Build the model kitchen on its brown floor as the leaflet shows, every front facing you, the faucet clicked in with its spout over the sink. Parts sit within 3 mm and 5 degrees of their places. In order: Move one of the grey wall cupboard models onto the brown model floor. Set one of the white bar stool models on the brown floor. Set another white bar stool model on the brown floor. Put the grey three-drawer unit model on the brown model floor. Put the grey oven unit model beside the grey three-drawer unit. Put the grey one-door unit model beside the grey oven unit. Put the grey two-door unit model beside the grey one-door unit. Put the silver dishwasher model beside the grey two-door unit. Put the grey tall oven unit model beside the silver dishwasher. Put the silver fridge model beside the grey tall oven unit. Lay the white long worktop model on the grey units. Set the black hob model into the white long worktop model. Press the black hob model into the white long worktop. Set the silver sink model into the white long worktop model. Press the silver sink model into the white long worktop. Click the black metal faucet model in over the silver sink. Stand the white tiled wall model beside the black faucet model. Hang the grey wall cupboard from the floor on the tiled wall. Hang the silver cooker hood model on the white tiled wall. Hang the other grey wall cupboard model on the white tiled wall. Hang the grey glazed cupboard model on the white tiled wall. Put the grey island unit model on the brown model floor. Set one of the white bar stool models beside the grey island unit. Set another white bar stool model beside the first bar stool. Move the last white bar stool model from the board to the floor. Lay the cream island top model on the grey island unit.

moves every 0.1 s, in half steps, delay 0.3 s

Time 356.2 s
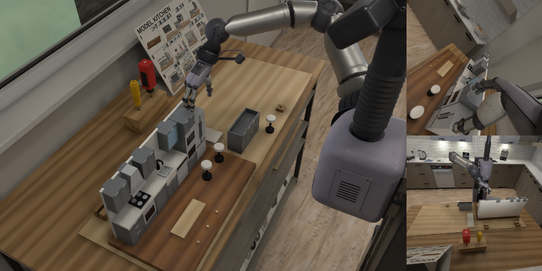C543 R492679476500600501437501423069t513498605i520580605m505580606r492534556e578629498

R547552531499426498500
R547560531500426500500
R547564531500426500500e481536506
R549564529500426500500
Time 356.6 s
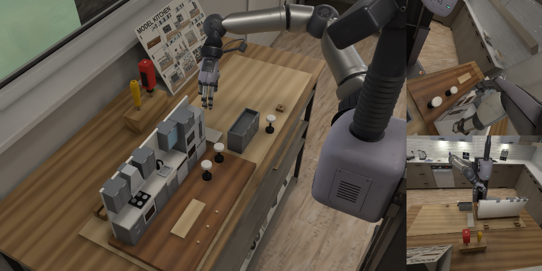C543 R501682482500600501477500403069t513498605i520580605m505580606r492534556e576634500

R549564529500426500500
R549564529502426499500
R549564529502426499500
R549562529502426499500
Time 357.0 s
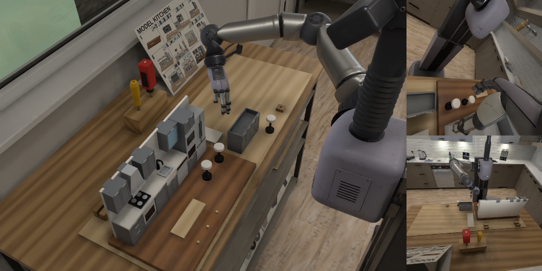C543 R509693488499600500522500402069t513498605i520580605m505580606r492534556e573640501

R546560529500430500500
R542554528500436500500
R534544521500448500500
R524532513502462499500
